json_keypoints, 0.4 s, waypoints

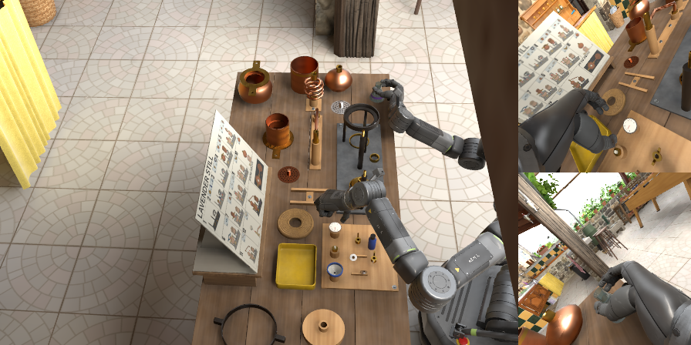R 637 -404 64, 89 -41 -21, -42 -91 0, 27, tips 15 25 125, 24 68 125, 6 67 125, -10 40 66, -22 39 59. L 567 292 139, 3 -1 -100, -99 17 -4, 49, tips 15 -15 124, 24 -79 125, 7 -79 125, -10 -40 66, -22 -40 59. Base. Camera 218 1381 1636, 32 -58 -75, -90 -42 -5
{"right": {"points": [531.0, -354.0, 89.1, 647.3, -382.3, 64.3, 627.5, -424.9, 64.5], "thumb": [15.1, 25.4, 124.7], "index": [24.0, 67.8, 125.2], "middle": [6.4, 67.0, 125.4], "ring": [-9.6, 40.3, 65.5], "little": [-21.5, 39.4, 59.3]}, "left": {"points": [563.4, 293.6, 259.3, 533.6, 298.1, 138.2, 601.3, 286.5, 140.6], "thumb": [15.2, -14.9, 124.3], "index": [23.8, -78.6, 125.4], "middle": [6.8, -78.7, 125.3], "ring": [-10.1, -40.3, 66.0], "little": [-21.5, -39.5, 59.4]}, "base": [0.0, 0.0, 0.000]}

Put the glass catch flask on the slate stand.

{"right": {"points": [530.6, -353.9, 89.2, 643.1, -390.4, 64.4, 631.0, -416.6, 64.6], "thumb": [16.1, 35.5, 122.1], "index": [23.2, 63.9, 124.4], "middle": [6.5, 61.8, 124.0], "ring": [-9.6, 40.4, 64.5], "little": [-20.5, 39.4, 58.3]}, "left": {"points": [563.5, 293.5, 259.3, 533.6, 298.1, 138.2, 601.3, 286.5, 140.6], "thumb": [15.3, -14.8, 124.3], "index": [23.8, -79.0, 124.6], "middle": [6.8, -78.9, 125.4], "ring": [-10.2, -40.8, 66.2], "little": [-21.3, -39.6, 59.5]}, "base": [0.0, 0.1, 0.000]}
